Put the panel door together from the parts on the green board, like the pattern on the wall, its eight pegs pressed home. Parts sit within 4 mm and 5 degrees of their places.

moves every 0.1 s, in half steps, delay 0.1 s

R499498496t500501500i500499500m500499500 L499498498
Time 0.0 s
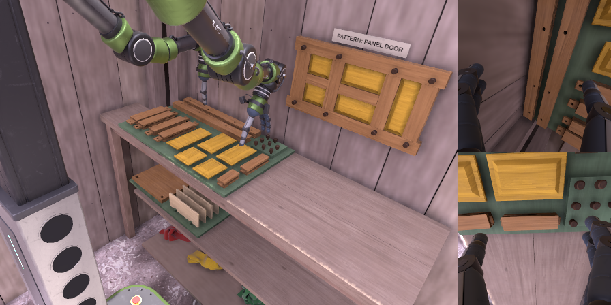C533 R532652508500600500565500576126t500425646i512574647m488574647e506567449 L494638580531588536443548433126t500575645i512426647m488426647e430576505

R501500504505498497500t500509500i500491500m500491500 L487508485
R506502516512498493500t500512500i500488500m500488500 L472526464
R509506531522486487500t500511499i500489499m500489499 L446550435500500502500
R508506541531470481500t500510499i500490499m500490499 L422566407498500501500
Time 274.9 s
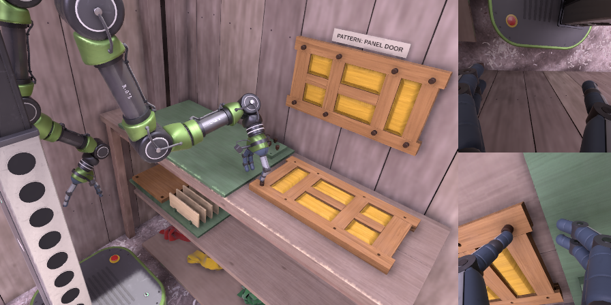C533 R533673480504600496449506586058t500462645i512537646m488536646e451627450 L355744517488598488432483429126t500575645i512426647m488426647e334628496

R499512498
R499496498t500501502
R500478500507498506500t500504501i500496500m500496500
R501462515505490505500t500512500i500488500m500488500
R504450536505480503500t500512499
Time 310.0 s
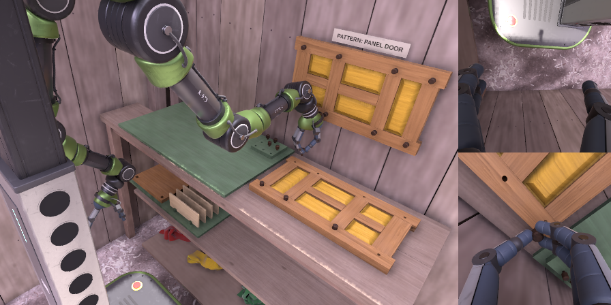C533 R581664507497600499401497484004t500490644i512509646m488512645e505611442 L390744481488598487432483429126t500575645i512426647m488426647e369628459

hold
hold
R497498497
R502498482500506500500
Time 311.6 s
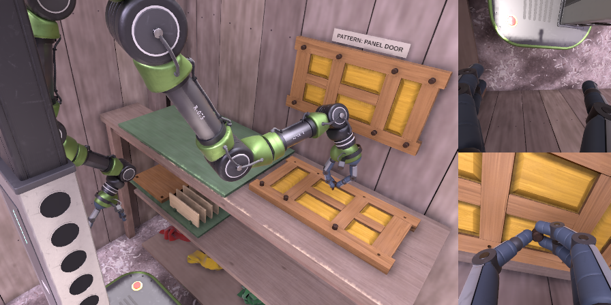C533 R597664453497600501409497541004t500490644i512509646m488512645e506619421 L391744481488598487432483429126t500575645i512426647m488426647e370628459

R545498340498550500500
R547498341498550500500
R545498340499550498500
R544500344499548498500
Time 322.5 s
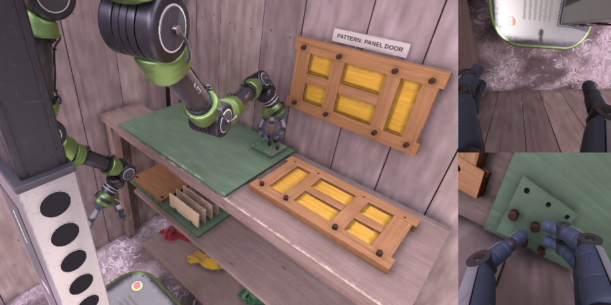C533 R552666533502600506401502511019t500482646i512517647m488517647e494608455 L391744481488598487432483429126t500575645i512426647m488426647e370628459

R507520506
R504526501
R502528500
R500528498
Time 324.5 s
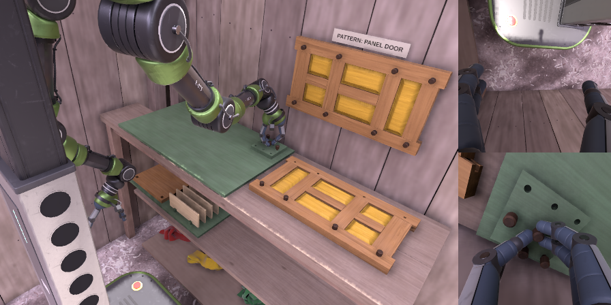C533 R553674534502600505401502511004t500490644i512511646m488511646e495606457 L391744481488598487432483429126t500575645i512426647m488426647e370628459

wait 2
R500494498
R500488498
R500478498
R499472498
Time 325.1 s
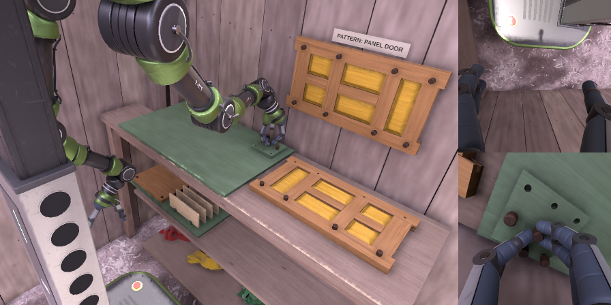C533 R553673534502600506401502511004t500490644i512511646m488511646e495606457 L391744481488598487432483429126t500575645i512426647m488426647e370628459

R497468497
R496468493500500502500
R489468477500498502500
R484468455497494503500
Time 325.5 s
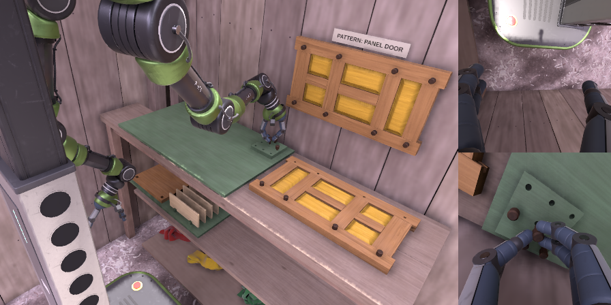C533 R553668534502600506401502511004t500490644i512511646m488511646e495606456 L391744481488598487432483429126t500575645i512426647m488426647e370628459

R478474423497490503500
R475478393495484503500
R474488368495480505500
R479492359495476505500
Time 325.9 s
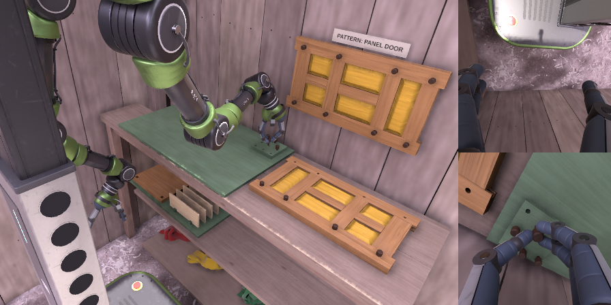C533 R549664522500600504400500505004t500490644i512511646m488511646e491614447 L391744481488598487432482429126t500575645i512426647m488426647e370628459

R498496374495476503500
R522498400496474501500
R560498447500474500500
R594500488502472499500
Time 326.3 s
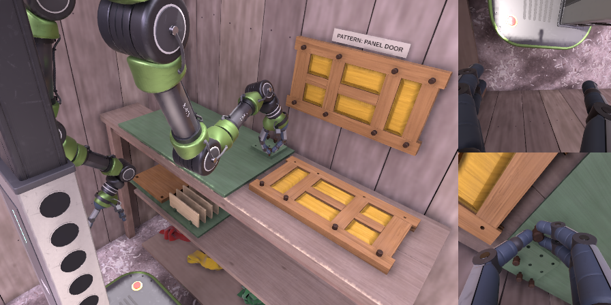C533 R550664503498600502400498491004t500490644i512511646m488511646e486623431 L391744481488598487432483429126t500575645i512426647m488426647e370628459

R617502520505474497500
R621506534505476497500
R601514533505480497500t500513494m500485494
R576522525505486497500
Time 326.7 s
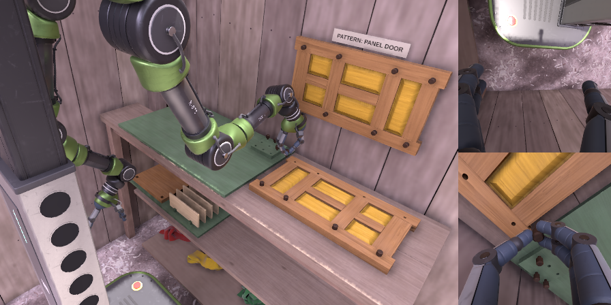C533 R567665505499600503403499477004t500490644i512511646m488511646e494620433 L391744481488598487432482429126t500575645i512426647m488426647e370628459

R544526513505492497500
R521522505
R506514501
hold
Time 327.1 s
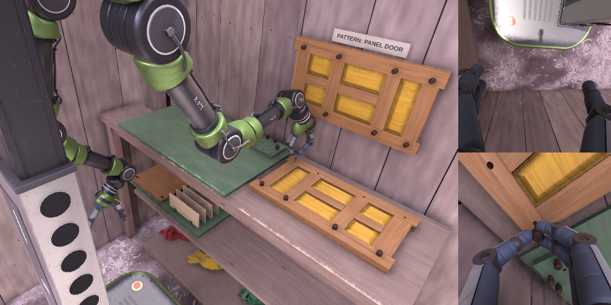C533 R575669508499600505404501472004t500490644i512511646m488511646e500616436 L391744481488598487432483429126t500575645i512426647m488426647e370628459

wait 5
R498498500
hold
hold
R498502500499500504500
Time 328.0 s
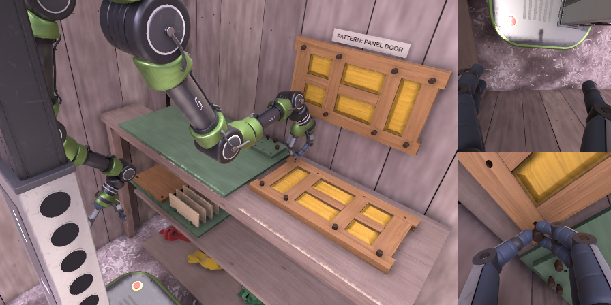C533 R575669508500600505404501472004t500490644i512511646m488511646e500616436 L391744481488598487432483429126t500575645i512426647m488426647e370628459

R500506500496500507500
R502508500496500507500
R502510500496500507500
R500512500499500504500
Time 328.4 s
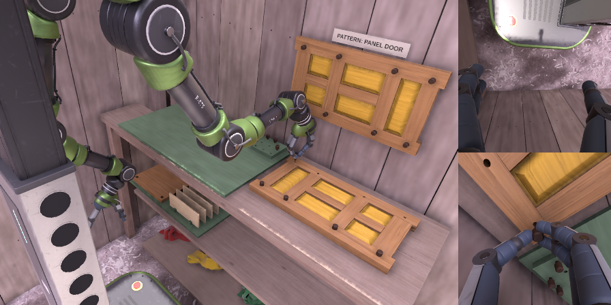C533 R575670508496600504404498472004t500490644i512511646m488511646e501615438 L391744481488598487432483429126t500575645i512426647m488426647e370628459

R500512500
R499512498
R499510498
hold
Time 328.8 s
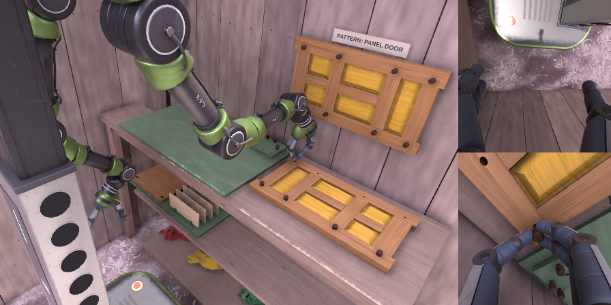C533 R575672508495600503404496472004t500490644i512511646m488511646e502615438 L391744481488598487432483429126t500575645i512426647m488426647e370628459

hold
hold
Rt500513495m500485493
hold
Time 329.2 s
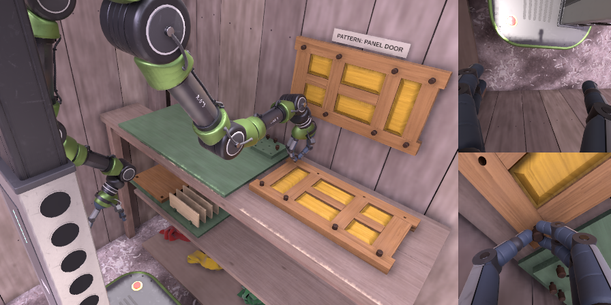C533 R575673508495600504404496473004t500490644i512511646m488511646e502615438 L391744481488598487432482429126t500575645i512426647m488426647e370628459

hold
R499502498t500517491i500485493m500483491
R499506498t500518491m500482491
R498510500i500485493
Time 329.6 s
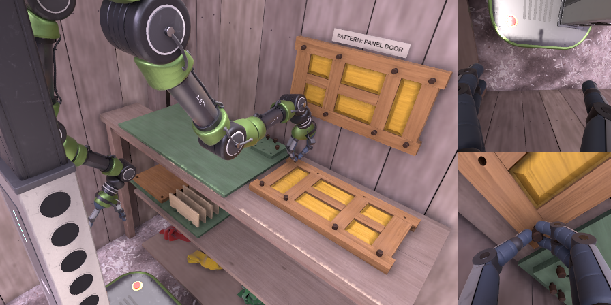C533 R575673508495600504404496472003t500490644i512510646m488510646e502615438 L391744481488598487432483429126t500575645i512426647m488426647e370628459

R498510500t500520490m500484493
R499510498
Rt500519490
R499504498t500513493i500490495m500490495
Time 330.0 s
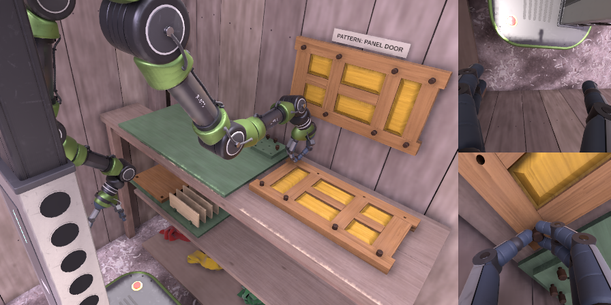C533 R575674508495600504404497472003t500490644i512510646m488511646e502614438 L391744481488598487432483429126t500575645i512426647m488426647e370628459

R497498497t500500499i500501499m500500499
R497496497t500491501i500507500m500507500
Rt500492502i500506501m500505501
R498488500t500484501i500515501m500514500
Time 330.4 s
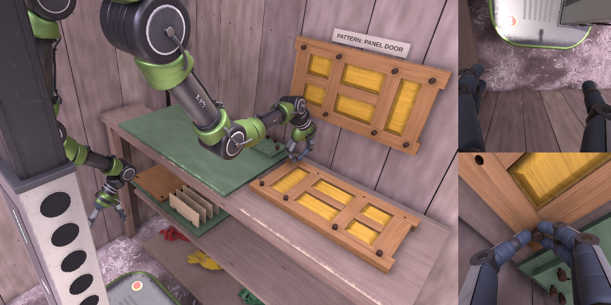C533 R575675508495600504404496472008t500488644i512512645m488513646e502615438 L391744481488598487432483429126t500575645i512426647m488426647e370628459

R496480499t500481501i500519501m500519501
R488472497499500496500t500484500i500517500
R481468495498500493500i500510500m500510500
R473470491496500493500i500504500
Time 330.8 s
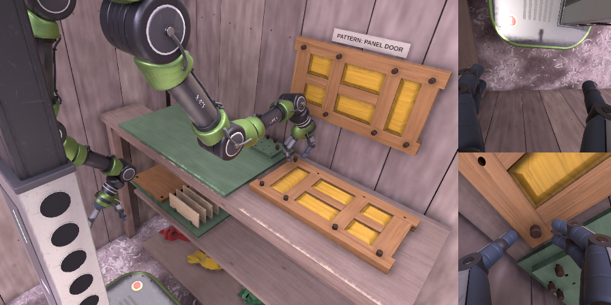C533 R575672508496600503404497472049t500466646i512532647m488532647e501615438 L391744481488598487432482429126t500575645i512426647m488426647e370628459

R467474490496500493500
R462484489
R459490490497500495500
R462498489
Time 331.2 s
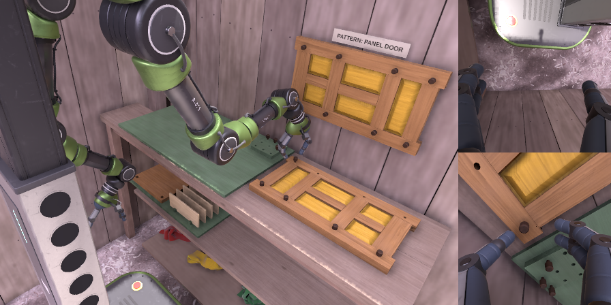C533 R570668507500600501404500472053t500464646i512534647m488535647e497618436 L391744481488598487432483429126t500575645i512426647m488426647e370628459

R467498492t500498500i500503500m500502500
R479500493500500498500
Rt500498500i500502500m500502500
hold
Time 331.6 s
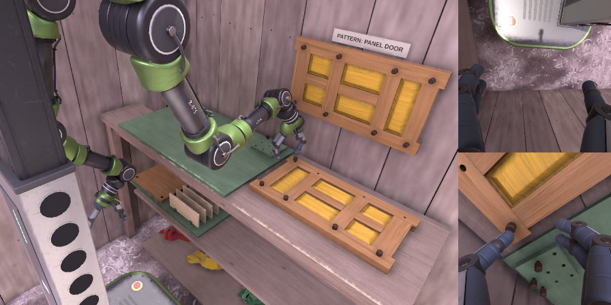C533 R565668506501600501404501473056t500463646i512536647m488536647e493620434 L391744481488598487432483429126t500575645i512426647m488426647e370628459

R496500499
R498506500
R498512500
R499520498
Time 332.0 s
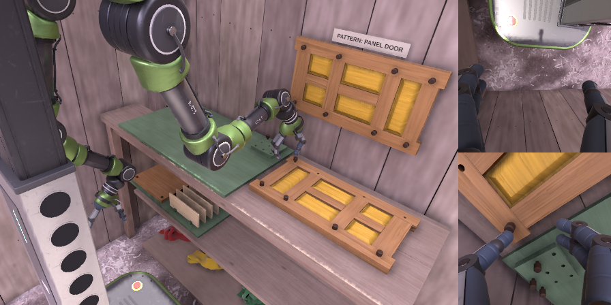C533 R565669506501600501404502473057t500462646i512537647m488537647e493620433 L391744481488598487432483429126t500575645i512426647m488426647e370628459

R499526498
R499530498
R497534497
R495534497
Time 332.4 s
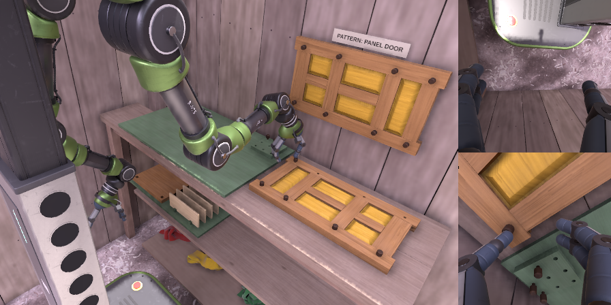C533 R565672506502600501404502473058t500462645i512537647m488537647e493620433 L391744481488598487432483429126t500575645i512426647m488426647e370628459

R495536497
R495530497
hold
hold
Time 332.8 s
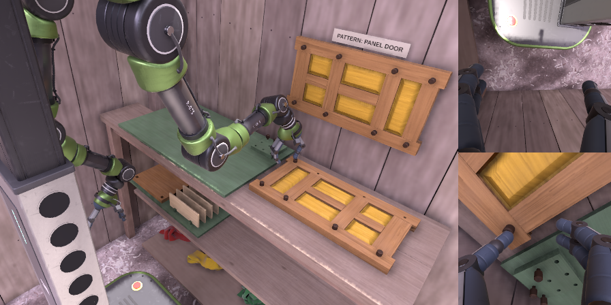C533 R565673506505600502404505473057t500462644i512537647m488537647e492621433 L391744481488599488432483429126t500575645i512426647m488426647e370628459

Rt500499502
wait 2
R497520495
R497512495t500499502
R499496498t500499502
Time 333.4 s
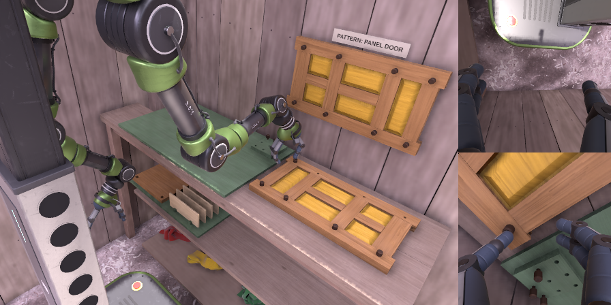C533 R565673506506600502404506473058t500462645i512537647m488537647e492621432 L391744481488599488432483429126t500575645i512426647m488426647e370628459

R500478500
R498462510498508508500
R494450523501518506500t500504500i500496500m500496500
R485456546503534503500t500513499i500488500m500488500
